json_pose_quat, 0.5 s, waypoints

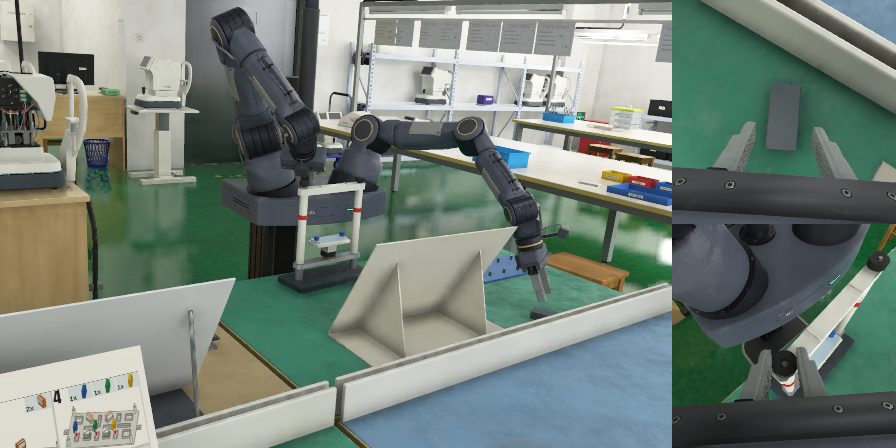R 279 -170 1053, -57 43 -71, 60 80 0, 25. L 720 308 822, 36 19 -91, 47 -88 0, 59. Base. Camera 1701 -1028 1389, -80 54 -26, 54 84 7
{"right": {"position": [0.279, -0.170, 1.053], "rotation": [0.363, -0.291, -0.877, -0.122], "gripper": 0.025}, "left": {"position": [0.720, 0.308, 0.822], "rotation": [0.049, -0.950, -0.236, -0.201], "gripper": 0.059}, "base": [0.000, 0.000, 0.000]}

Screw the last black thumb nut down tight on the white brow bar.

{"right": {"position": [0.279, -0.171, 1.051], "rotation": [0.361, -0.291, -0.878, -0.121], "gripper": 0.040}, "left": {"position": [0.720, 0.308, 0.821]}}
